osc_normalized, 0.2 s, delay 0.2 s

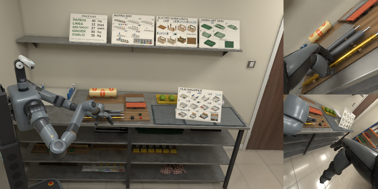R 489 -304 187, 0 0 -100, 100 -1 0, 96, tips 17 -13 122, 29 106 123, 6 107 125, -18 107 121. L 647 5 36, 9 15 -98, -50 -85 -17, 23, tips 16 -27 124, 25 -66 125, 6 -66 124, -14 -67 121. Base. Camera -167 -1588 1131, 56 71 -43, 80 -59 6

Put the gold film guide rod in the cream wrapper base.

[0.000, 0.000, 0.000, 0.000, 0.000, 0.000, -1.00, 0.000, 0.000, 0.000, 0.000, 0.000, 0.000, 0.000, 0.000, 0.000, 0.000, 0.000, 0.000, 0.000, 0.000, 0.000, 0.000, 0.000, 0.000, 0.60, 0.000, -0.027, 0.000, 0.003, 0.026, -0.002, 0.000, 0.021, 0.004, 0.002, 0.024, 0.000, 0.000, 0.000, 0.000]
